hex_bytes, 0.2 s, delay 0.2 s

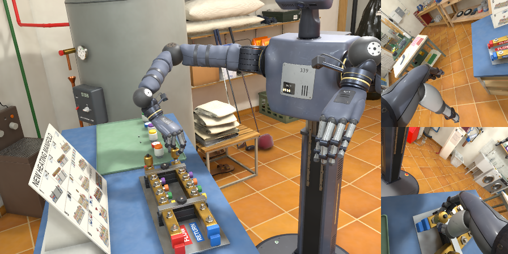R -102 572 1195, 0 100 -2, 85 -1 -52, 24, tips 15 27 124, 24 66 125, 6 65 125, -10 43 56, -22 42 51. L 291 375 738, 0 100 0, 70 0 71, 96, tips 15 12 123, 21 -106 124, 4 -106 125, -13 -107 122, -28 -104 102. Base. Camera 682, -3 38 93, 100 8 0

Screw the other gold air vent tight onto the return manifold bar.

7FC8028008077FBB1BE7980A8027F4800800800800800800800800800800800800800800800800800800000800800800800800800800800800800800800800800800800800800
